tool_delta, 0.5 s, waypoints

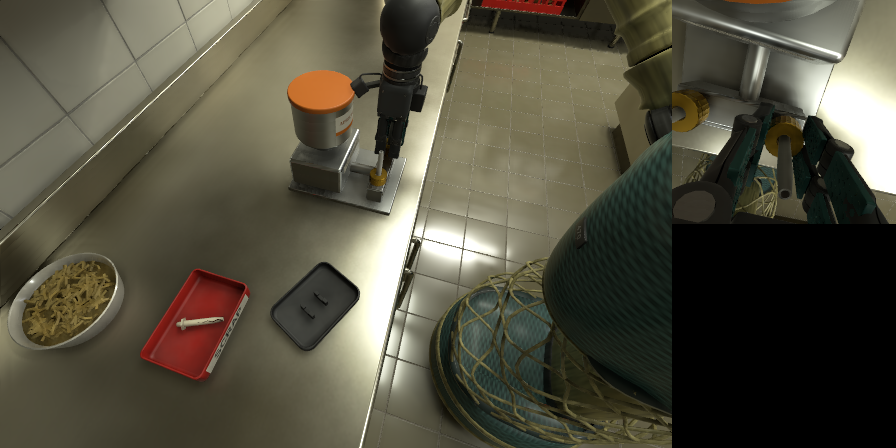R 103 452 515, -1 100 0, 35 0 94, 30. Camera 536, -2 83 56, 100 2 0

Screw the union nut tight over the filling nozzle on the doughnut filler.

R500500501499500627491
